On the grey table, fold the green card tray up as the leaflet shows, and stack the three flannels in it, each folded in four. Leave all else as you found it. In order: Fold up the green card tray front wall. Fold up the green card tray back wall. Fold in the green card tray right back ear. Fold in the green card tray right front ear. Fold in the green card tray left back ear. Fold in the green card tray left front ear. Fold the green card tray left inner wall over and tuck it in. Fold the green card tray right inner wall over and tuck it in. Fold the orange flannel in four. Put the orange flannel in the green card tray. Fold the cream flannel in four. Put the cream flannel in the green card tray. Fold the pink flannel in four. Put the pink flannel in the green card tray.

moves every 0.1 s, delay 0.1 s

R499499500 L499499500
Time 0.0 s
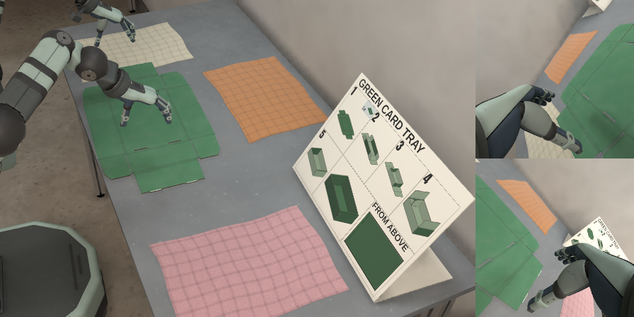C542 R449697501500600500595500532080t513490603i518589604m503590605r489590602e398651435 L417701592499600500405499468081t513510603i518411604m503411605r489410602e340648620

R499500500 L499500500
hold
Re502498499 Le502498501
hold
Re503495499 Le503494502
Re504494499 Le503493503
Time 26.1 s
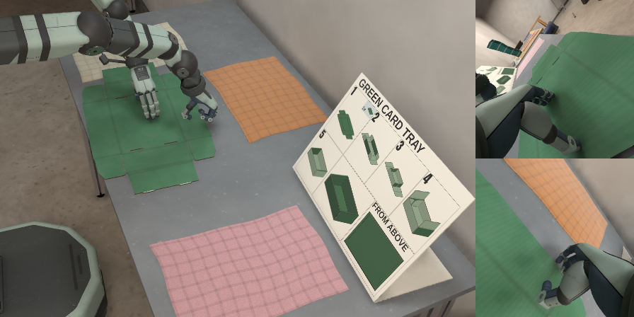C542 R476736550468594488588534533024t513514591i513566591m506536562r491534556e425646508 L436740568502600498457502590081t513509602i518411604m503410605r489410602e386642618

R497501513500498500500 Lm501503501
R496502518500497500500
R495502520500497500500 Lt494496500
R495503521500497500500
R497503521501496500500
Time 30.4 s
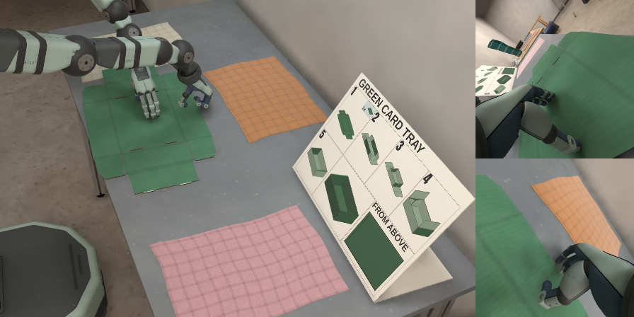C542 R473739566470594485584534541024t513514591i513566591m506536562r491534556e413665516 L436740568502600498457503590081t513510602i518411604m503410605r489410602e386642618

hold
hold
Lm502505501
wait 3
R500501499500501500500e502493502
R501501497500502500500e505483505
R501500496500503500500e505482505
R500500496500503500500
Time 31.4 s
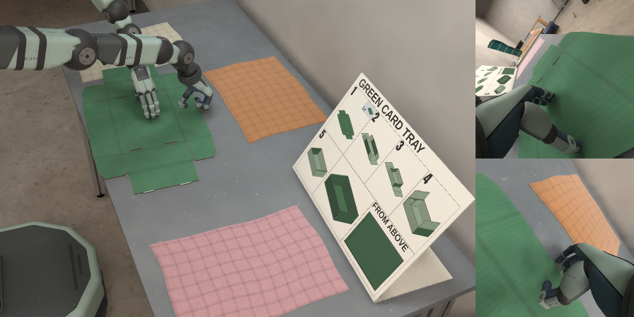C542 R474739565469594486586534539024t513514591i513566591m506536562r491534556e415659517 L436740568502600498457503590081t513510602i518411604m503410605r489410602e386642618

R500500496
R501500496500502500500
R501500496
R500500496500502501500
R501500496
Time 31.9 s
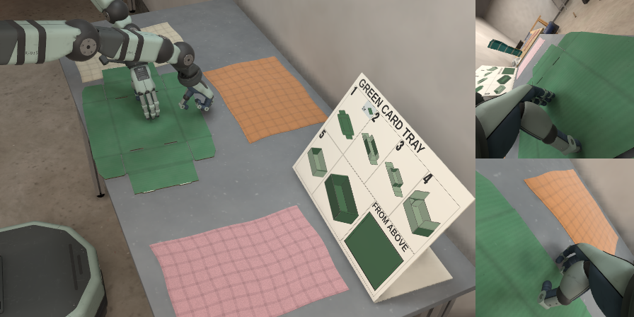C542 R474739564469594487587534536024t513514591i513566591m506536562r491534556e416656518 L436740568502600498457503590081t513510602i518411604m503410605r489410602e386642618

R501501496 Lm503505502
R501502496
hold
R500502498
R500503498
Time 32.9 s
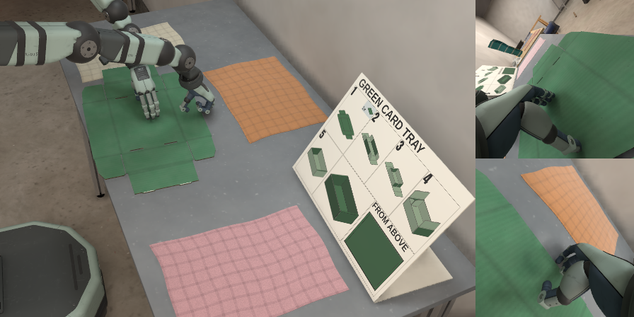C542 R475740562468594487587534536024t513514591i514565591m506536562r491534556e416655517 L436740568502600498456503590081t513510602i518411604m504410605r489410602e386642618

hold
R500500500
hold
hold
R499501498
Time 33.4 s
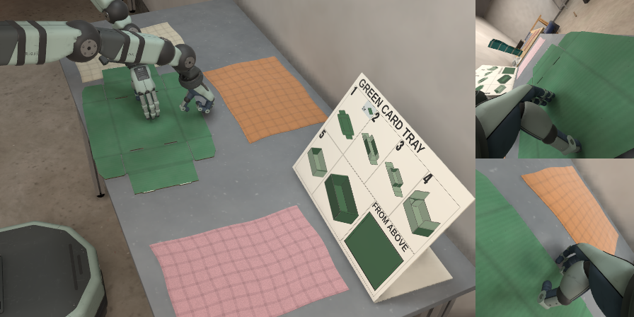C542 R475740562468594487587534536024t513514591i513565591m506536562r491534556e416656517 L436740568502600498456503590081t513510602i518411604m504410605r489410602e386642618

R498501498
R497501498
R497501499
R497501499
R496501499
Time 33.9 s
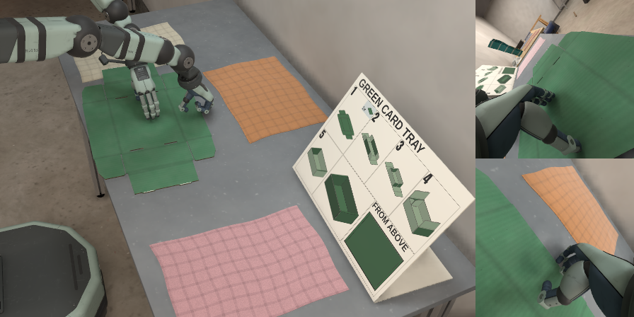C542 R474740562468594487587534536025t513514591i513566591m506536562r491534556e417653518 L436740568502600498456503590081t513510602i518411604m504410605r489410602e386642618

R496501498
R496501498i500499500
hold
R497500499i500497500
Ri500496500
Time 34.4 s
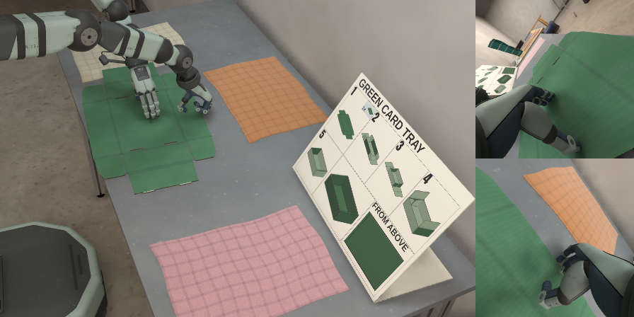C542 R473740561469594487587534536026t513513591i513569592m506536562r491534556e417650519 L436740568502600498456503590081t513510602i518411604m504410605r489410602e386642618

R498499499i501495500
R498499499i501494500
R498498499i501493499
R498497499i501492499
R498497499i501492498 Lm501506501
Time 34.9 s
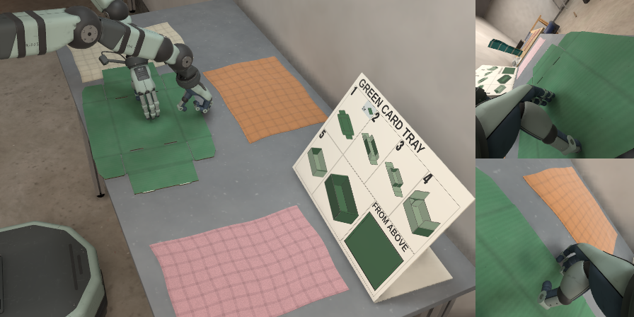C542 R473738561468594487587534536026t513513591i513569592m506536562r491534556e417648519 L436740568502600498456503590081t513510602i518411604m504410605r489410602e386642618

R498497500i501491498
R497497499 Lt492495500
R497497499i501491498
R497497499
R497496500i501490497
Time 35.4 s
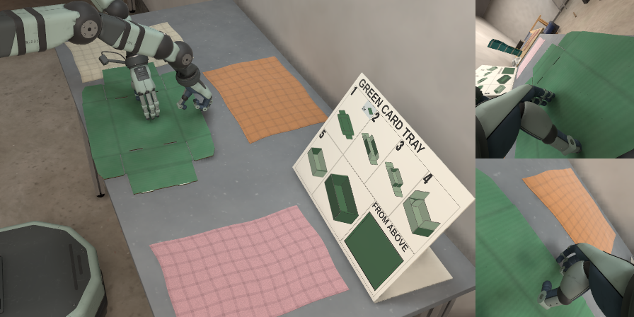C542 R473737561468594487587534535026t513514591i513568592m506536562r491534556e417646519 L436740567501600498456503590081t513510602i518411604m504410605r489410602e386642618

R496496500
R496496499i501489497
R499494499i500501501 Lm501505502
Ri499506502
R500499500
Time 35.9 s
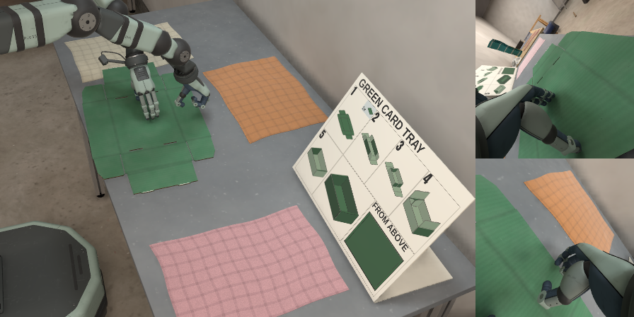C542 R471735561468594487587534536022t513514591i514561591m506536562r491534556e417642520 L436740567502600498456503590081t512510602i518411604m503410605r489410602e386642618

Ri499504501 Lt493495500
hold
Ri500501500
hold
hold
R502500500 Lt494496500
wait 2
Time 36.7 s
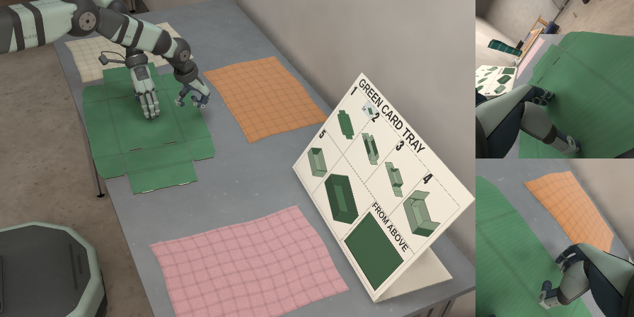C542 R472734561468594487587534536024t513514591i513565591m506536562r491534556e417643520 L436740568502600498456503590081t512510602i518411604m503410605r489410602e386642618

hold
Lm501506501
hold
R500501500
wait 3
Lt494495500
hold
hold
Lt495496500
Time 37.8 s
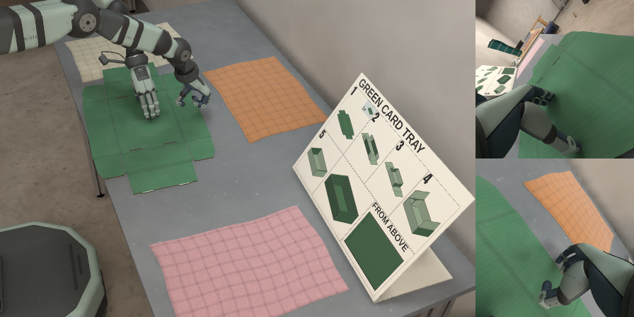C542 R472735561468594487587534536024t513514591i513565591m506536562r491534556e417643520 L436740567502600498457503590081t512510602i518411604m503410605r489410602e386642618

hold
Lm500506502
hold
hold
hold
R500500499
hold
Lm501506502
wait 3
Lt495495501
hold
hold
L497513504
hold
L497511504t495495500m500505501
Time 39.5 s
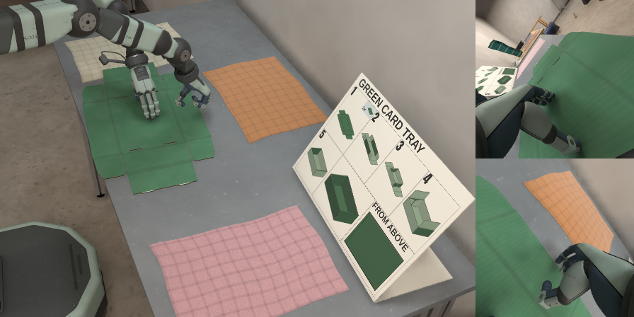C542 R472734561468594487587534536024t513514591i513565591m506536562r491534556e417643520 L436740567502600497457503590081t513510602i518411604m504411606r489410602e386642618

L497510504t495496500
L496509503
L495509502
L494509502
L492509501
L491509501t497497500m502507501
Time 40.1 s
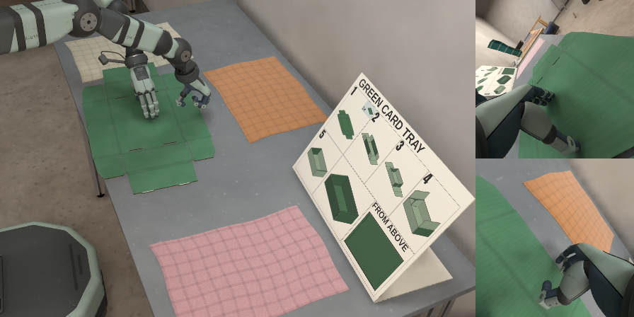C542 R472735561468594487587535536024t513514591i513565591m506536562r491534556e417642520 L436740568502600498457503590081t511509602i518411604m502410605r489410602e385641619

L491509500
L491509500t501498501
L491509500t503498501
L491509500t505498501
L491509501t507498501
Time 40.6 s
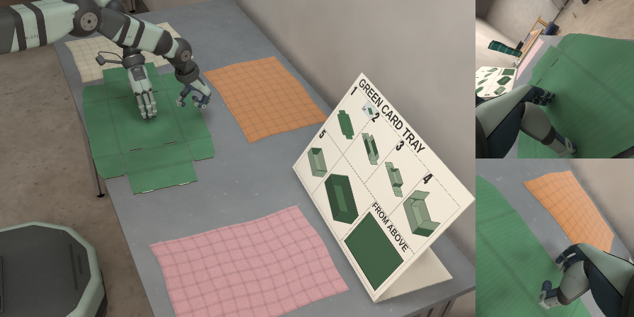C542 R472735561468594487587535536024t513514591i513565591m506536562r491534556e417642520 L434740567502600498457503590081t506508602i518411604m502412605r489410602e385641619

Lt509499501m503504501
L492510500t511499501
Lt513500501
Lt513500501
Lt513500500m502503501
L493510501t512499500
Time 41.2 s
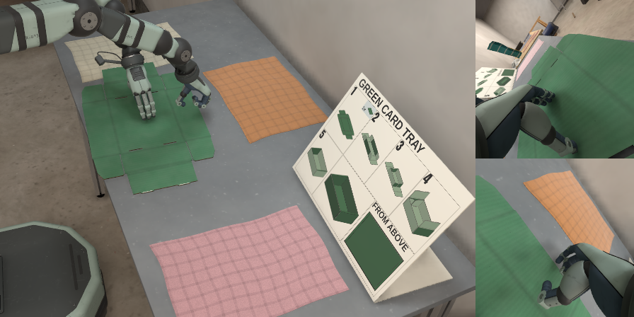C542 R472735561468594487587534536024t513514591i513565591m506536562r491534556e417642520 L434740567503600498457503590081t508508602i518411604m504412605r489410602e385641619

Lt513499500m501502501
Lm501502501
Lt511499501m500502501
Lt511499501m500501501
L493510500
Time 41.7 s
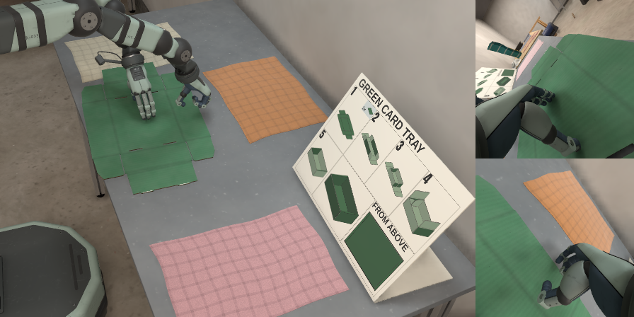C542 R472735561468594487587535536024t513514591i513565591m506536562r491534556e417642520 L434740567503600498458503591081t514509602i518411604m504412605r489410602e385641619

R499499498 Lt509498500
R499499496500499499500 Lt508498500
R498497492501499498500 Lm500500501
R497496486501498497500 Lt507498500
R497495480502497497500e507477492 Lt506498500e500507499
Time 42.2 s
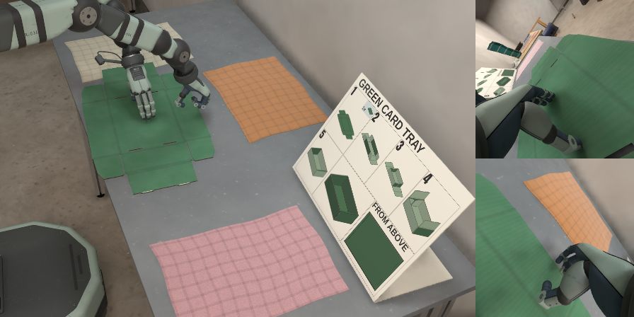C542 R472734559470595487587533537024t513514591i513565591m506536562r491534556e417639520 L433740567502600498458503591081t515509602i518411604m504411606r489410602e385641619

R495493475502497496500e510473486 L494509500
R493492470503496495500e511470481 L494509499m500501500
R490491465503494493500e512470477 Lt505499501
R486491462504493492500e510470475 Lm500501500
R480491463505493491500e506472479 Lt505498501m500500501
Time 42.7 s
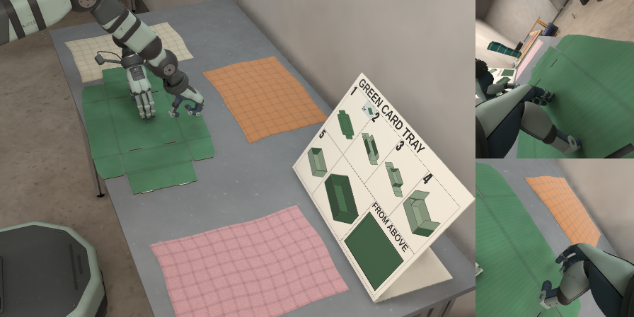C542 R467730543482598491586520547024t513514591i513565591m506536562r491534556e423620510 L433740567502600498458503591081t514509602i518411604m503412605r489410602e385641619

R474494468505493491500e503479484 Lm500499500
R468496474506492490500e501485489
R464499479507491490500e502492491 Lt505498500
R462500483508490491500 Lt505498500m501498500
R460501484508490491500 Lt504498500
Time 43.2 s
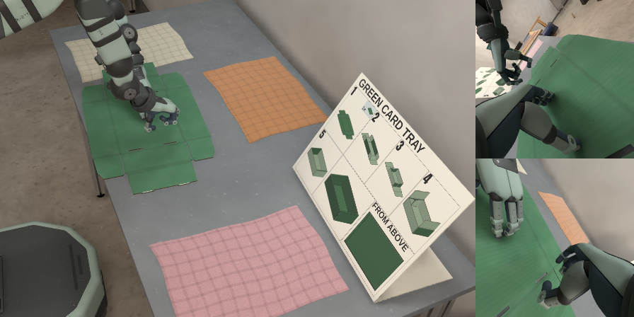C542 R451728530501600502579498562024t513514591i513565591m506536562r491534556e424613503 L433740567502600498457502590081t514509602i518411604m503411605r489410602e385641619

R460502484508491491500
R462502484507492491500e513524486
R468503486506493493500e516531479 Lm501499501
R471503488506494494500e517543473
R472504490506494495500e516552466
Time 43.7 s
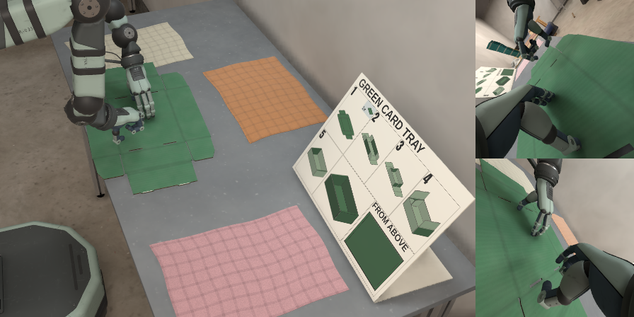C542 R434729524513598514568481570024t513514591i513565591m506536562r491534556e429621497 L433740567502600498457502590081t514508602i518411604m503410605r489410602e385641619

R471505491505494495500e511560455
R469506492506493495500e506563442 Lt503498501
R466509495507493495500e495567428
R464512498507493494500e482567428
R469515499507493494500e476555448
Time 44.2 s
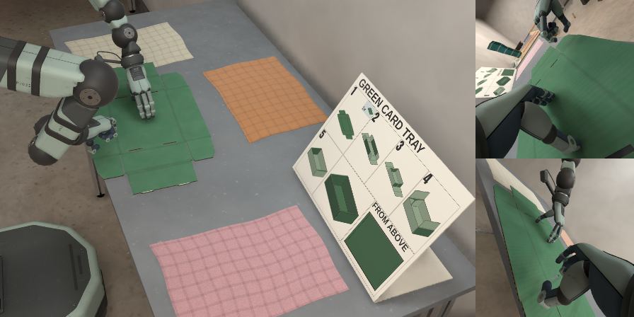C542 R416733521520594527557466575024t513514591i513565591m506536562r491534556e431659464 L433740567502600498457503590081t514509602i518411604m503411606r489410602e385641620

R476518499506493495500e478539470
R485519500504495497500e483526482 Lm502497500
R492518500e487517487
R496514500e491510490
R499509499e494505493
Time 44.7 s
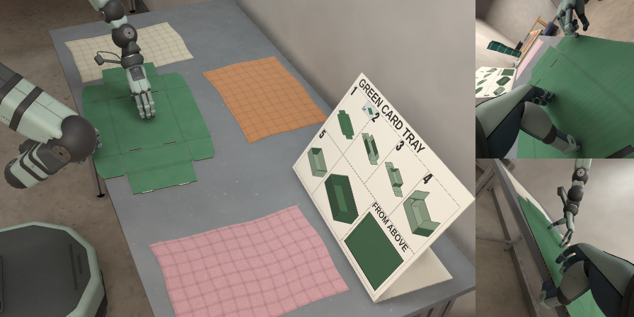C542 R409742521523591534550459576024t513514591i513565591m506536562r491534556e422673453 L433740567502600498457503590081t514509603i518411604m503411605r489410602e385641619

Re497502496 Lt502498501
R499501500
Lm501498500
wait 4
R499499501
hold
